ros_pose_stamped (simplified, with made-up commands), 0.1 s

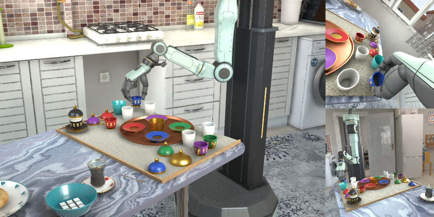R 491 -134 74, 1 0 -100, 98 -19 1, 46, tips 20 23 149, 31 88 150, 8 88 150, -13 49 73. Base. Camera 1379 1518 671, -50 -80 -33, -85 53 0
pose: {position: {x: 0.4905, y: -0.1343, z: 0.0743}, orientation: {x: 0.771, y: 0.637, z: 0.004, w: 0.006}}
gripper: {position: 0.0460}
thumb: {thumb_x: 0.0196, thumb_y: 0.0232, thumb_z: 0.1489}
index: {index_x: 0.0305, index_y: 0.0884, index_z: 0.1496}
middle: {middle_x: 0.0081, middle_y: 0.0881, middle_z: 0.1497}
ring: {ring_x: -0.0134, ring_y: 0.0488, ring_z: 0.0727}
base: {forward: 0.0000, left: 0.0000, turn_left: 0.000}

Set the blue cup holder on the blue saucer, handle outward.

pose: {position: {x: 0.4905, y: -0.1343, z: 0.0824}, orientation: {x: 0.771, y: 0.637, z: 0.004, w: 0.006}}
gripper: {position: 0.0309}
thumb: {thumb_x: 0.0198, thumb_y: 0.0330, thumb_z: 0.1477}
index: {index_x: 0.0297, index_y: 0.0835, index_z: 0.1490}
middle: {middle_x: 0.0081, middle_y: 0.0842, middle_z: 0.1487}
ring: {ring_x: -0.0134, ring_y: 0.0496, ring_z: 0.0706}
base: {forward: 0.0001, left: 0.0000, turn_left: 0.000}
